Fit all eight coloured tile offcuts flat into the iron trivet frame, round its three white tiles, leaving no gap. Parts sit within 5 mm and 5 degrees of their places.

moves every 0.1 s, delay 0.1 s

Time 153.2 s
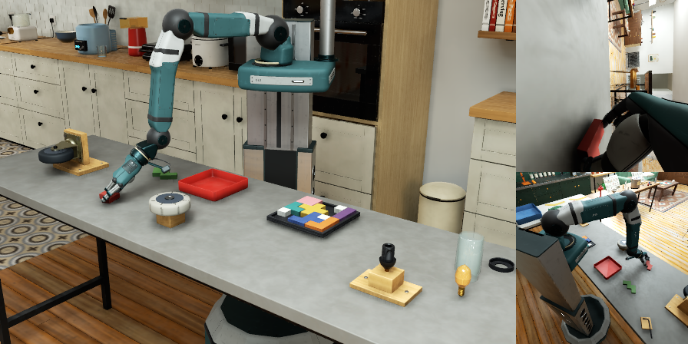C519 R385666698440577521467500405035t515512624i515580625m506544565e440537725

R550480492500493500500m500501498
R558483491500492500500m500501498
R561485491500491500500
R562487492500489500500
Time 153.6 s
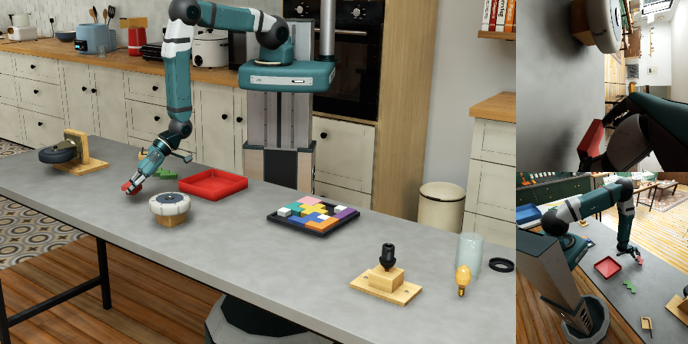C519 R409659694438577513479500402035t515512624i515580625m506545563e448528718

R563489492500488500500
R564492491500487500500
R564494489500486500500
R563496487500485500500
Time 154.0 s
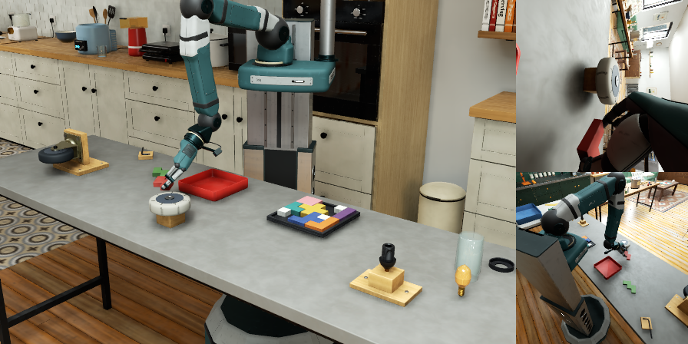C519 R436655690436577502497500400035t516512624i515580625m506545563e458524708

R563496486500484500500
R564497484500483500500
R563499481500481500500
R562500479500481500500
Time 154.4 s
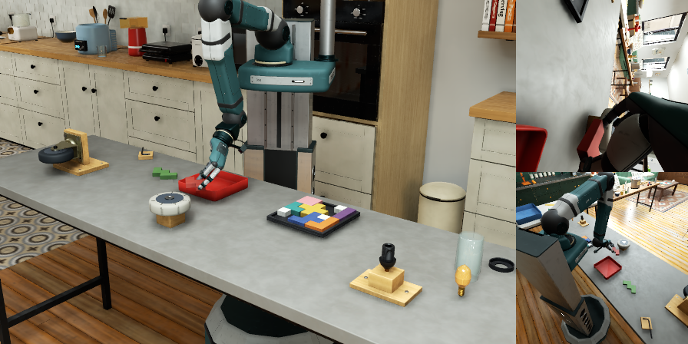C519 R462653683437576486522500402035t516512624i515580625m506545563e475525696

R562500478499480500500
R562501477499480500500
R562502476500480500500
R562503475500481500500
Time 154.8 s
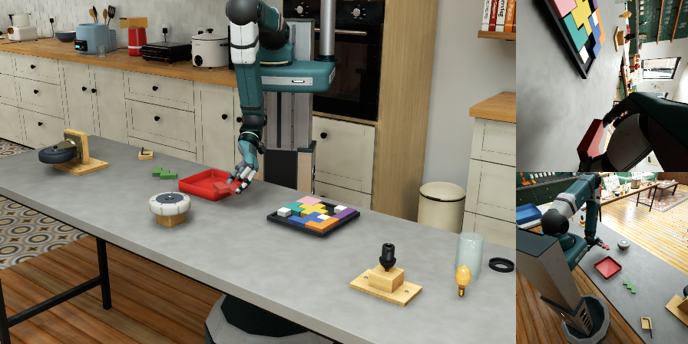C519 R488653672443576468549500413035t516512624i515580625m506545563e496526688

R561504474499481500500
R560507474499482501500
R559509476499483500500
R553510479500486500500
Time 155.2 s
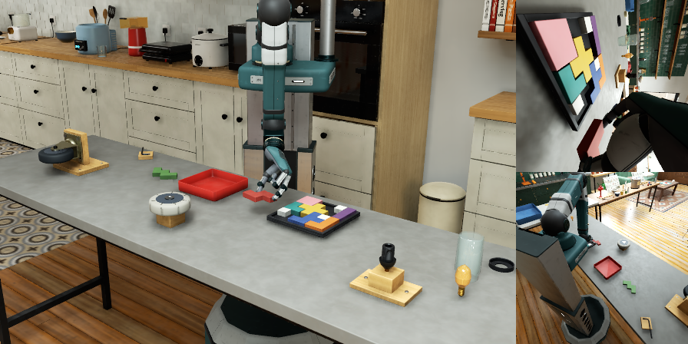C519 R513656661452574454569500428035t516512624i515580625m506545563e516528686

R545511482500489500500
R533512487499492500500
R521512492499495500500
R511508496
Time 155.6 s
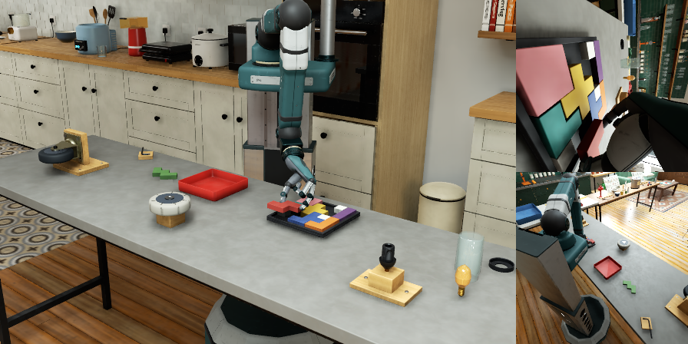C519 R527661655458574448578500437035t516512624i515580625m506545563e526532686

hold
hold
R501499500500500500500
hold
R500500500501500499500
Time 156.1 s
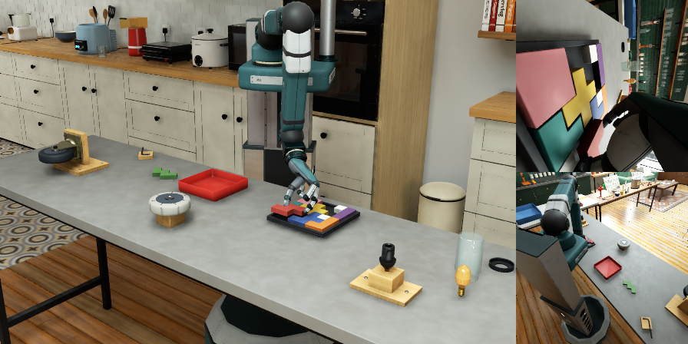C519 R528662655458574447578500438035t516512624i515580625m506545563e527533686

R500500500501501499500
R500501500
R500503500
R500504500
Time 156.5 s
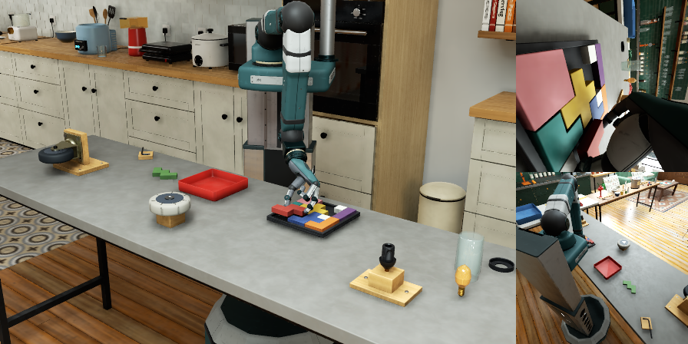C519 R528662655459575448578500437035t516512624i515580625m506545563e527533686

R500503500
R500502501501500500500
hold
hold
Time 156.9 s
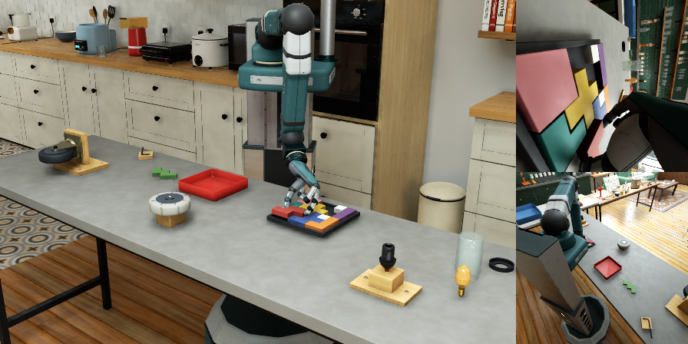C519 R528664655459575449578500437035t515512624i515580625m506545563e527534686

hold
hold
R500500500t502515499i501485498
Rt500505500i500495500
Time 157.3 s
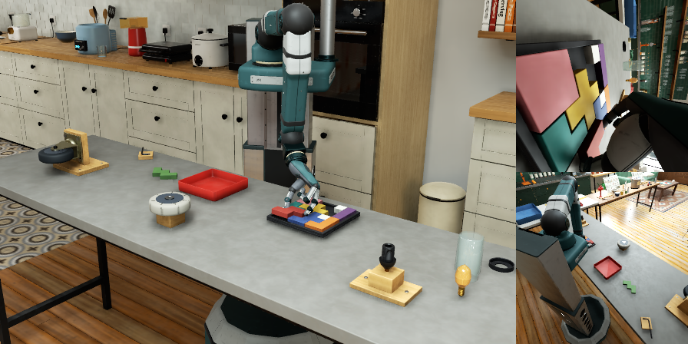C519 R528664655459575449578500437035t515512624i515580625m506545563e527534686

Rt500499500i500501500
Rt499497500i500503500
Rt500495500i500505500
Rt500494500i500507500m500499505
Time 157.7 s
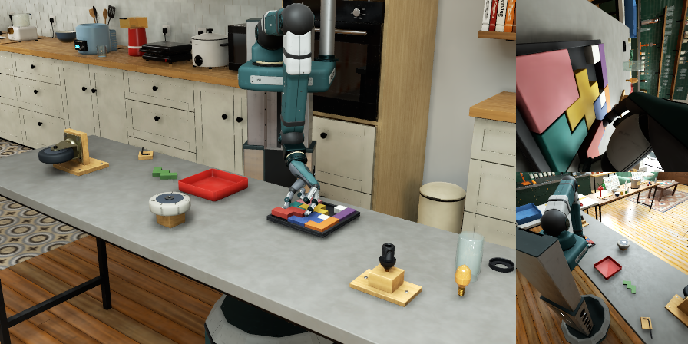C519 R528664655459575449578500437039t515510624i515583625m506545563e527534686

Rt500496500i500505500m500498507
Ri500502500m500498507
Rm500500506
Rt500501500m500500505
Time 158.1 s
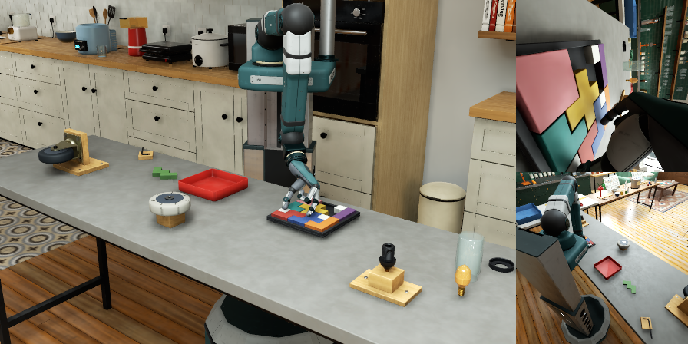C519 R528664655459575449578500437046t515505624i515588626m506543570e527534686

hold
hold
R492494506501503499500t500498500i500503500
R483489513502506498500
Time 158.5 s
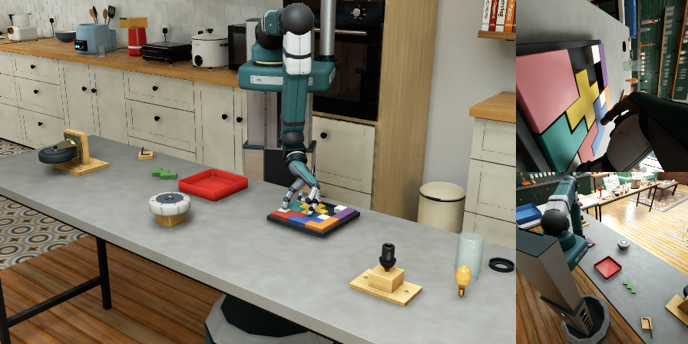C519 R528664655459576449578500437045t516505624i515588626m506543574e527533686

R470487522503510497500i500502500
R459488529505515495500
R451489533505519494500
R447491535505521494500
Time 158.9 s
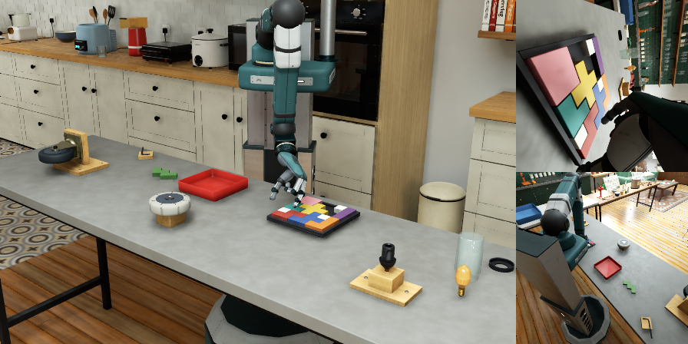C519 R514658666456581462565500424048t515504624i515591626m506543574e515527686

R445492535504523494500
R444493535504525493500
R443495535503527492500
R443496536503529492500
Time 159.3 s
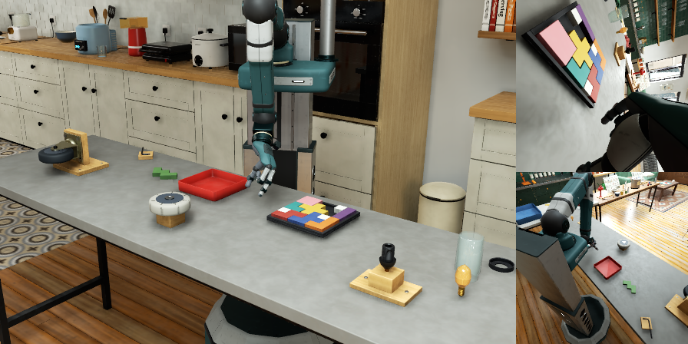C519 R492655682455587483535499406048t515504624i515591626m506543574e493524689

R443496538502530492500
R444497540501531493500
R445498542500531493500
R446499544499532493500
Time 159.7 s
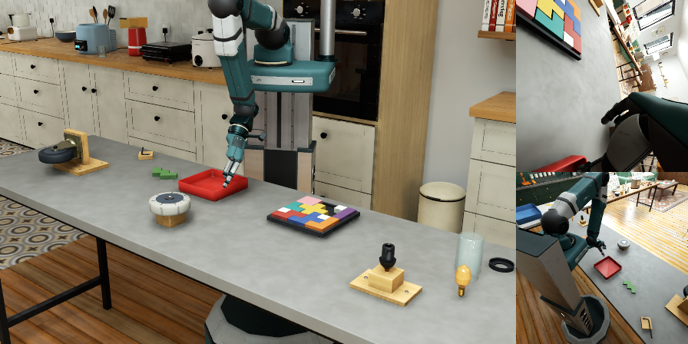C519 R469654698463593503491500400048t515504624i515591626m506543574e469521701

R447500546498533493500
R448500547497534493500
R449500549496534494500
R450501551496533494500
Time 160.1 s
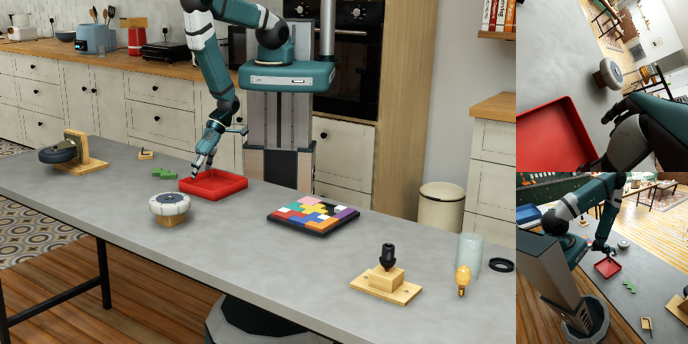C519 R449654717478597514445500416048t515504624i515591626m506543574e449518722

R451503552495532495500
R452504552494532496500
R454505553494531496500
R457506553494529497500
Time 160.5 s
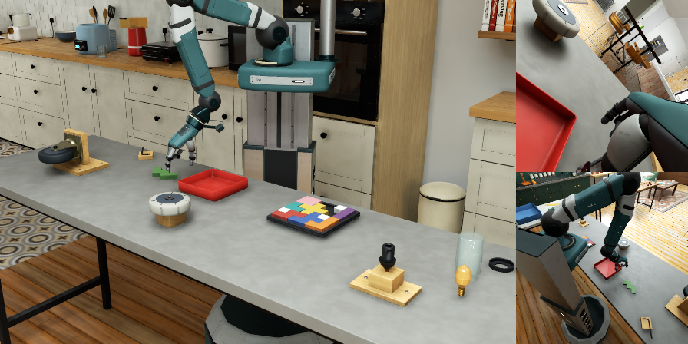C519 R429656738493599512413500451048t515504624i515591626m506543574e438517746

R463509549495525498500
R470512542495520499500
R480514530497514500500
R488515520498509500500
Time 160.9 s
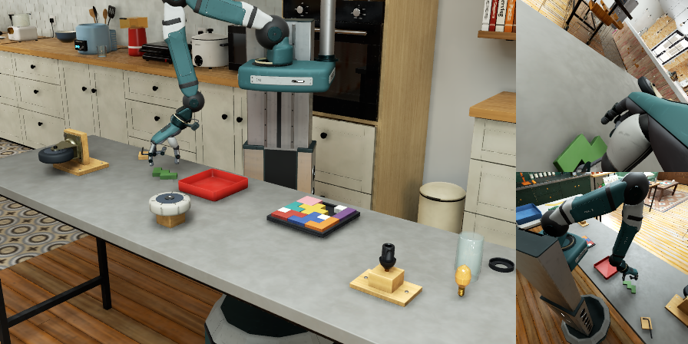C519 R415660756499600505401500483048t515504624i515591626m506543574e433520761

R495510510
hold
R499500502
hold
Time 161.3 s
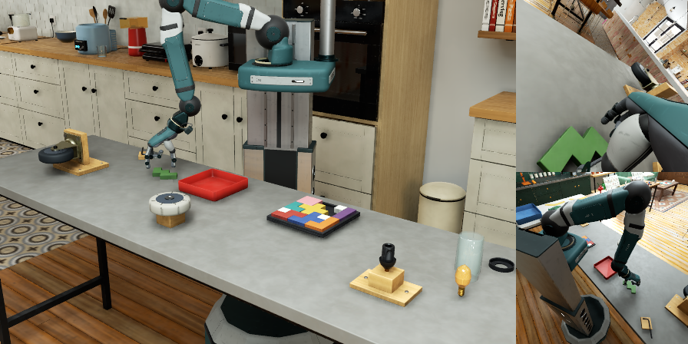C519 R414663759500600504401500489048t515504624i515591626m506543574e432523764

hold
hold
R501505500
R501510500
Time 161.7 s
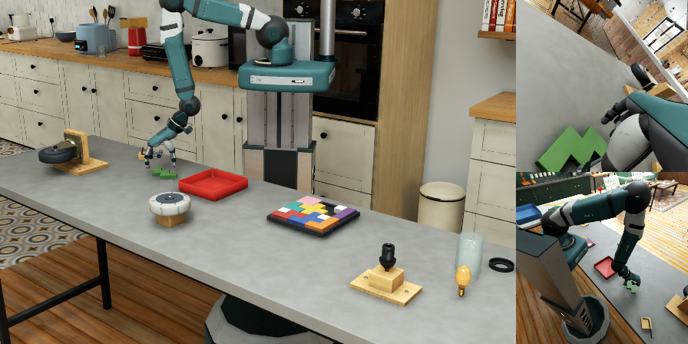C519 R413664760500600505401500489048t515504624i515591626m506543574e432524764

R500511500
R500510500t500506500i500495500
R500508500t500512500i500489500
R500506500i500489500
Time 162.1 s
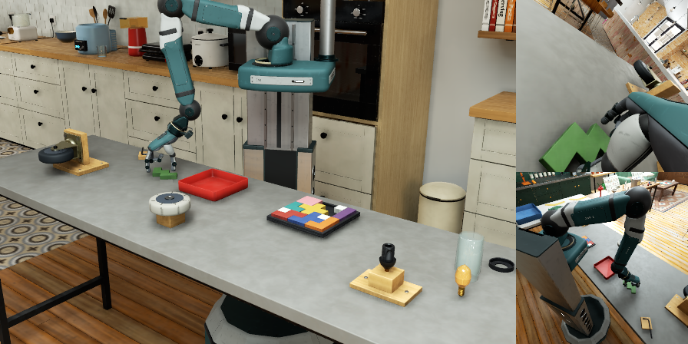C519 R414668760500600505401500489044t515506624i515588626m506543574e431528764

Rt500511500i500489500
Rt500501500i500498500
Rt500507499i501493499m500500498
Rt500513498i501486498m500500497
Rt501515498i502485498m500500497
Rt501517498i502483498m500500497
Rm500500497
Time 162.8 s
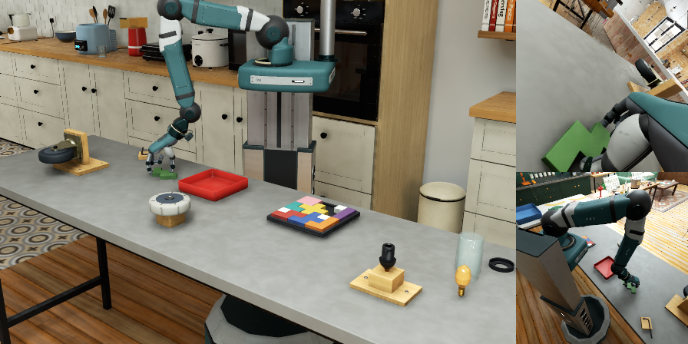C519 R414669760500600505401500489034t515513624i516581625m506543571e430529764

Ri501483498m500500497
Rm500500497
R500500499501499500500t501515498i501485498m500500497
R500500498504493501500t501512499i501488499m500500497
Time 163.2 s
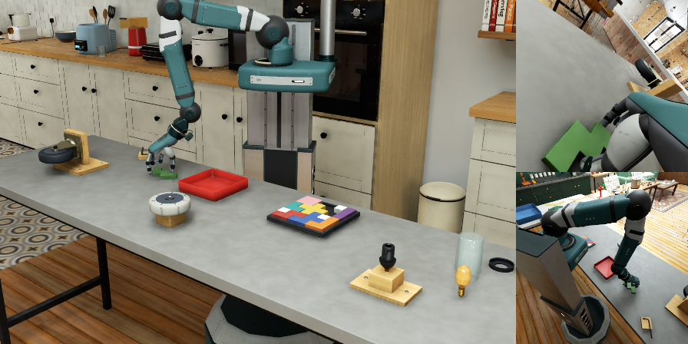C519 R414669760500600505401500488034t515513624i515581625m506543567e430529764

R500501497508487502500t500510499i500490499m500500497
R501501497511483503500t500508500i501491500
R501501496513481504500t499507500i501492500m500501498
R501501496513480505500t499506500i501493500m500501499
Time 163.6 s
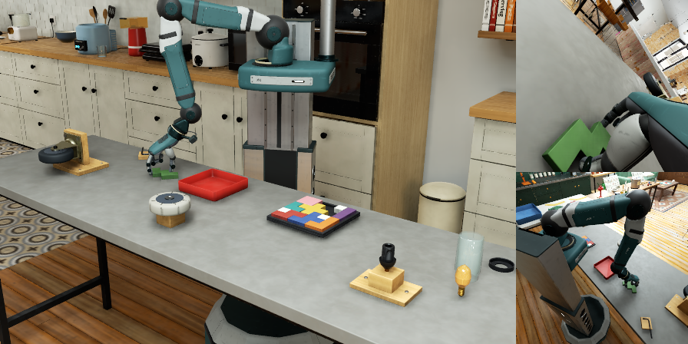C519 R413669759492598519406500466035t516512624i515582625m506544564e430530761

R502501496513481506500m500501501
R502501496513481508500t499506500i501494500
R503502496513482508500m500500502
R503502497511485508500t499505500m500500502
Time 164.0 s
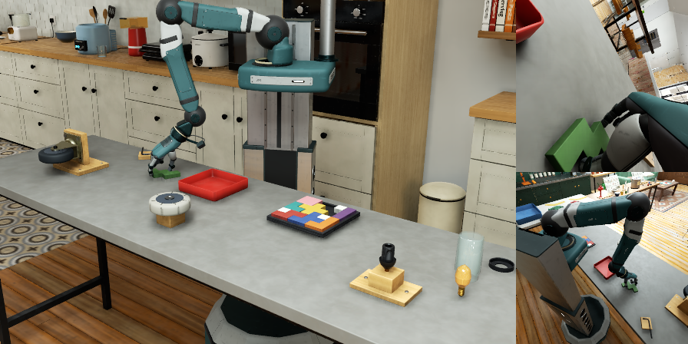C519 R414669758475591534419500441036t515512625i515582626m506545565e430534758

R502501497509489507500i500494500
R501501498505494504500m500500502
Ri500495500
hold
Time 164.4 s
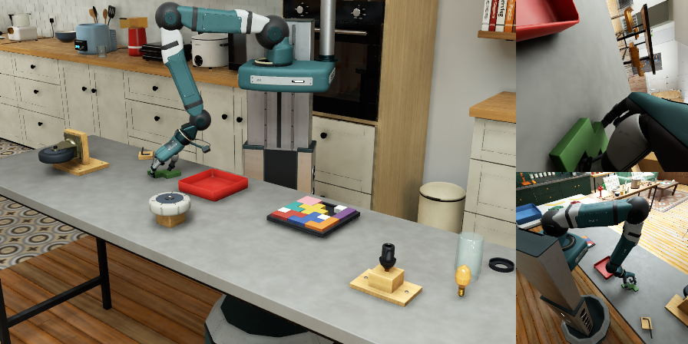C519 R414669758466586538426500433037t515511625i515582626m506544567e430537756

hold
Rt500510499i501491499
R500498499500499500500t501517498i502484498
R502489495500498500500t501521497i502480497m500500498
R506478489500497500500m500500497
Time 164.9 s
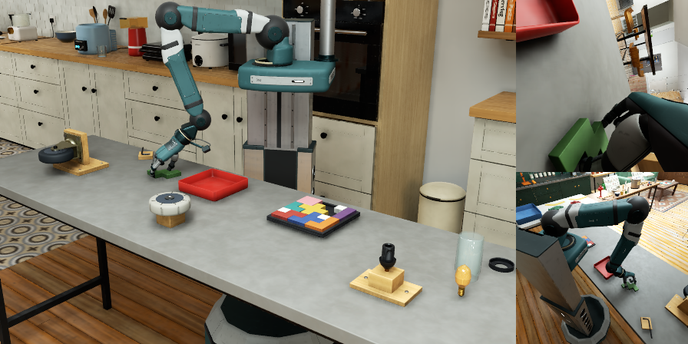C519 R414668757465586538427500432035t515512625i515581626m506544567e430535756

R514471476500493500500
R522470463499489499500m500500497
R529475454499486499500
R534481451499484499500
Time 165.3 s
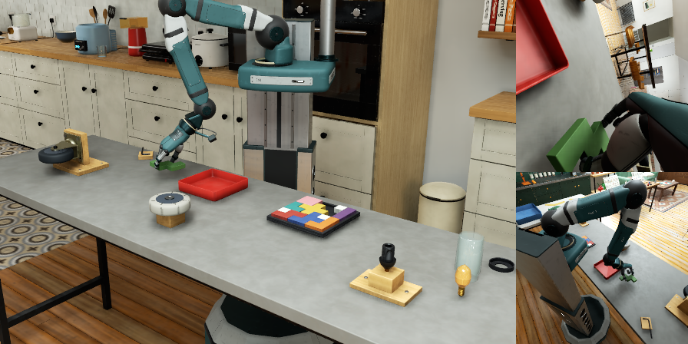C519 R422656742461586531438500422035t515513625i515581625m506545563e436523743

R538487451499482499500
R540491451499482499500
R543496452499481498500
R546499454499480498500
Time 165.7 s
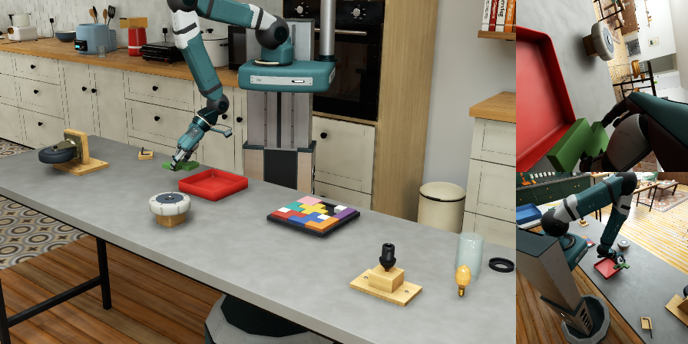C519 R439652722455587519461500408035t515513625i515581625m506545563e447520724

R549501456499480498500
R551501458499479498500
R553502461499479499500
R555504464499479499500
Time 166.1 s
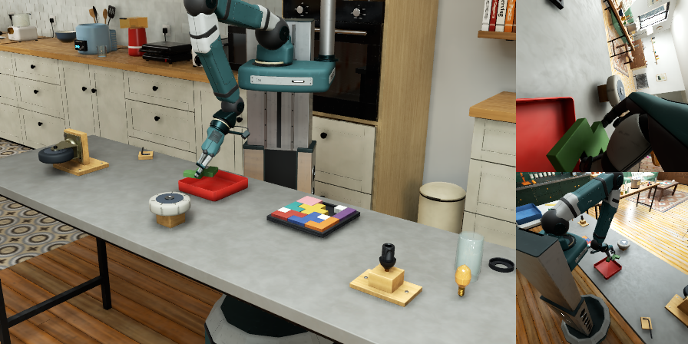C519 R459652704453588505490500401035t515513625i515581625m506545563e463522705

R556504466500478499500
R557504467500478499500
R558504469500479499500
R559504471500479499500
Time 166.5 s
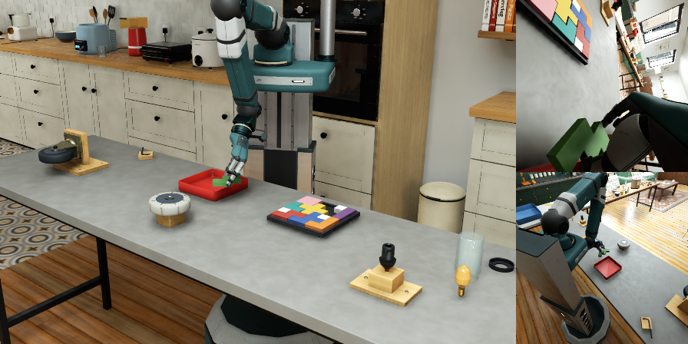C519 R482654690454588490521500402035t515513625i515581625m506545563e486523692

R560504472500479499500
R560504473499479499500
R561504475500480499500
R561504476500481499500
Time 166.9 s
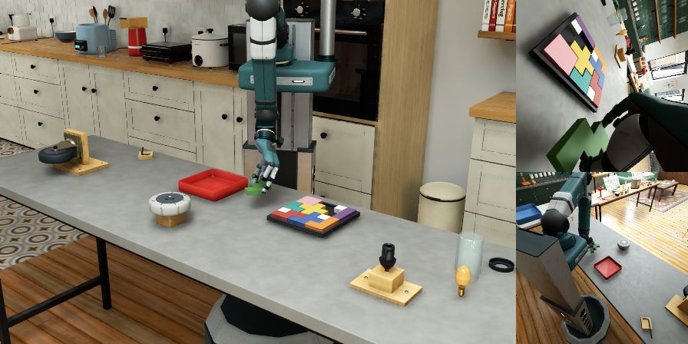C519 R507656678459588477549501413035t515513625i515581625m506544563e510523687

R562504477499481500500
R562504478499482500500
R562505479500484500500
R561504481500485500500
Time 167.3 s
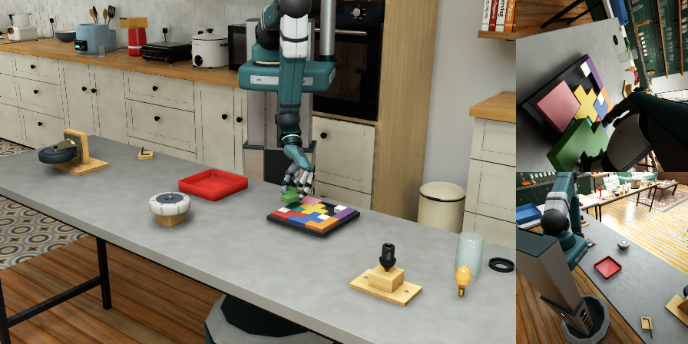C519 R532658668466588467570501429035t515513625i515581625m506544563e530522689

R555504485499487500500
R546505489499489499500
R534507493500493499500
R523508496500495500500
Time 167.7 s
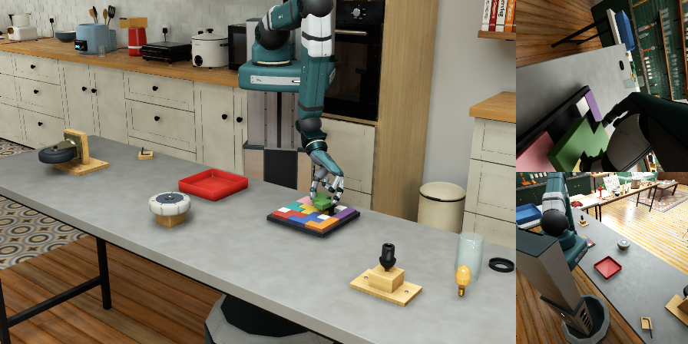C519 R551660663472588462581500441035t515513625i515581625m506544563e542524692

R512505499
R505502500
R502500500500500499500
hold
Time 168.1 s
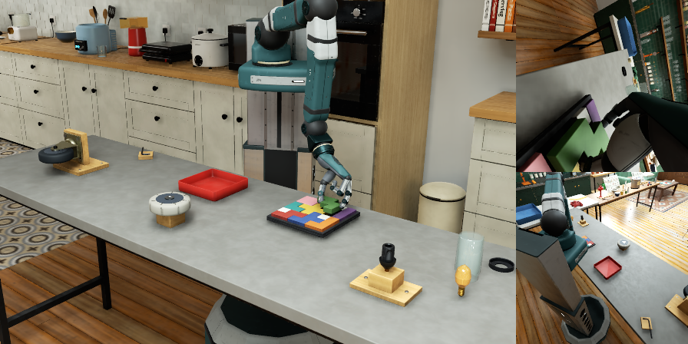C519 R554662662473588461582500443035t515513625i515581625m506544563e544525693

hold
R500499501501501499500
R500498501
hold
hold
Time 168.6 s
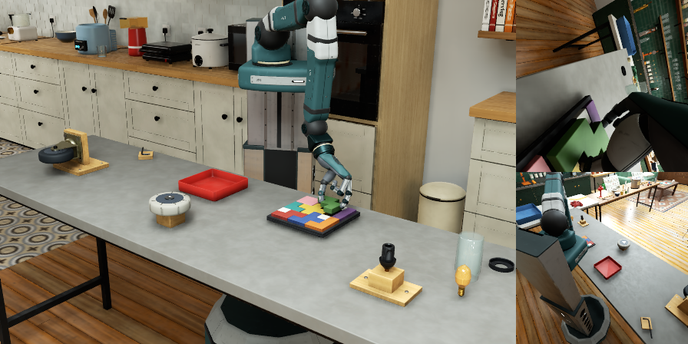C519 R554661663473588462581500442035t515513625i515581625m506544563e544525693

R500502500501500500500
R500505500
R500505500
R500503501
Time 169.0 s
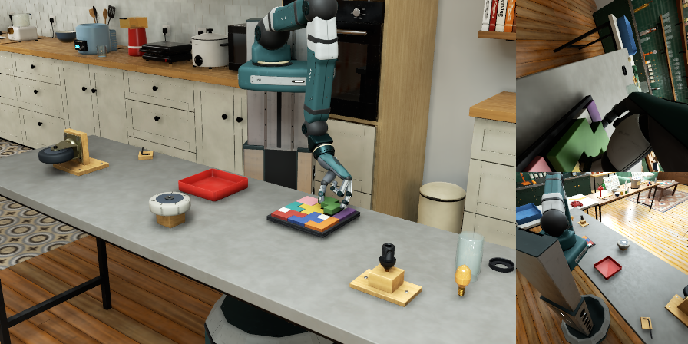C519 R554663663473589463581500442035t515513625i515581625m506544563e545526692

R500502501
hold
hold
Rt502515498i502485498
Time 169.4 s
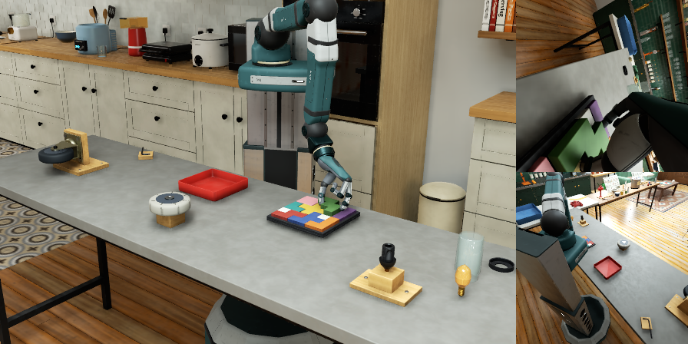C519 R554663663473589463581500442035t515513625i515581625m506544563e545527692

Rt500505500i500495500
Rt500499500i500501500
Rt499497500i499503500
Rt499495500i500505500
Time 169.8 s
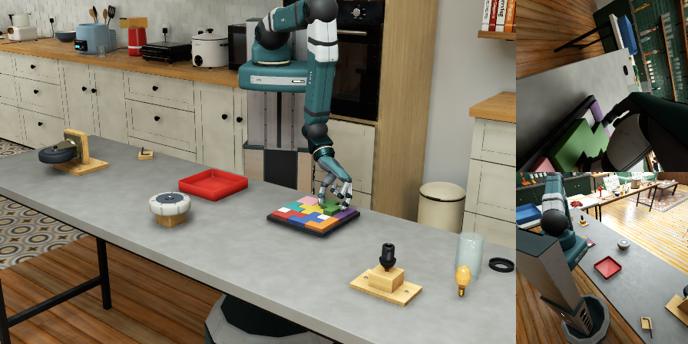C519 R554664663473589463581500442038t515510625i515583626m506544563e545527692

Rt499494500i500506500m500499505
Rt500496500m500500506
Rm500501507
Rm500500506
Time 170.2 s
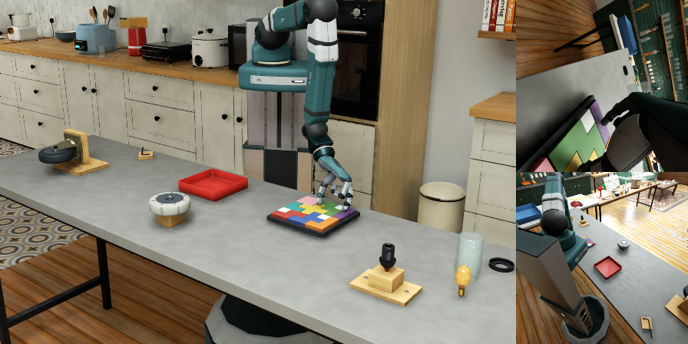C519 R554663663473589463581500442046t515505625i515588626m506544569e545527692

Rm500499505
hold
Rm500500502
hold
R500498500t500493500i500507500
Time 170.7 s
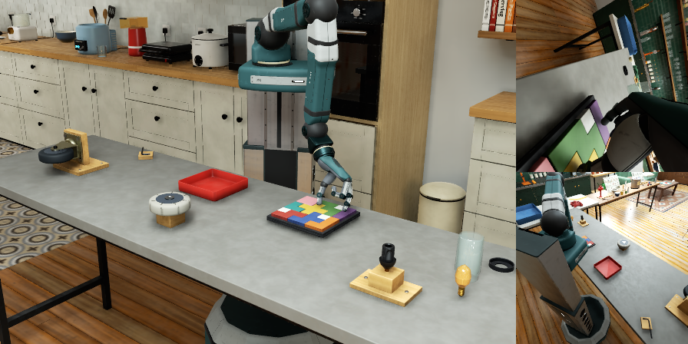C519 R554663663473589463581500442046t515505625i515588626m506544574e545527692

R499489500t501483498i501517498
R496478500499501500500
R483469499497501502500t500489498
R468465499495502504500
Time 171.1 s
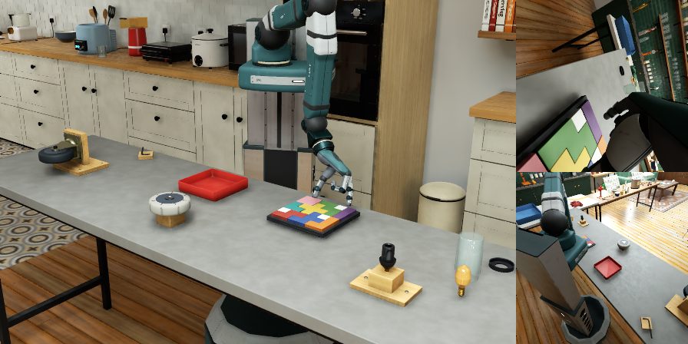C519 R551655663472588461581500441070t516489623i515605624m506544574e542519694

R456466499493504505500
R449469500492505506500
R446474500492506507500
R445478501492507507500
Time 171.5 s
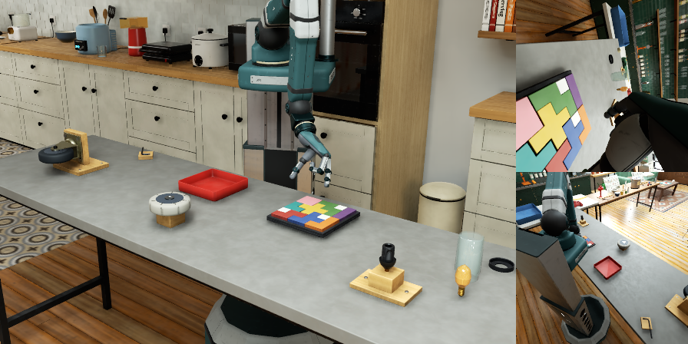C519 R532641662462580454577500436072t515488623i516605624m506544574e529509695

R449484502493507507500
R455489503494506506500
R465494503495505505500
R474498502497504504500
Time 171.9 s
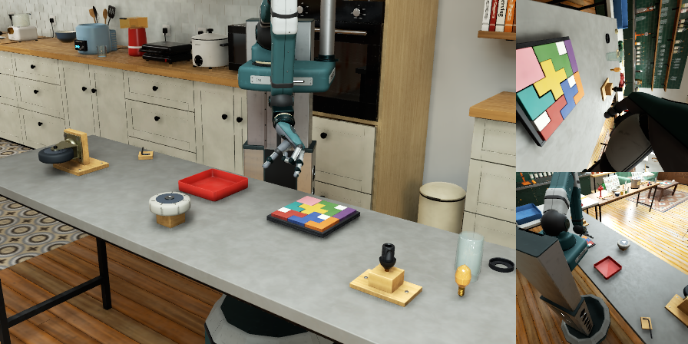C519 R513636663452573451571500430072t515488623i516605624m506544574e517507694

R485500501
R494500500499501501500
hold
R499500500
